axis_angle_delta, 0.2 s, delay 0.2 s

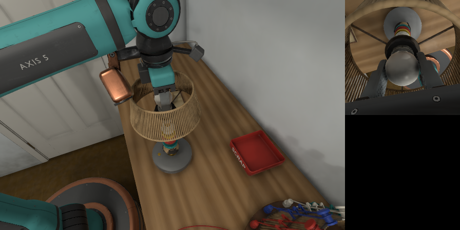R 509 161 1104, -1 0 -100, 12 -99 0, 45. Camera 518 -183 1441, 2 65 -76, 99 -12 -7

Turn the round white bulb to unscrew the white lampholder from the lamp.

position: 0.0 0.0 0.0; rotation: -0.02 -0.04 -1.00 7.0; gripper: 5.7
